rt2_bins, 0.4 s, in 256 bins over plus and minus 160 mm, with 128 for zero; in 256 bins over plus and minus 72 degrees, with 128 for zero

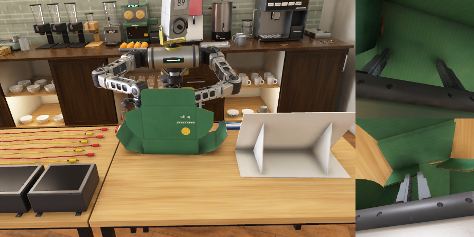R 502 -141 88, 0 0 -100, -100 8 0, 13. L 498 42 16, 17 -1 -98, -5 -100 0, 97. Base. Camera 1588 49 702, -89 -2 -46, -1 100 -4

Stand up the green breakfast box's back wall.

0 128 128 128 128 128 128 223 130 127 162 129 128 127 32 128 128 128
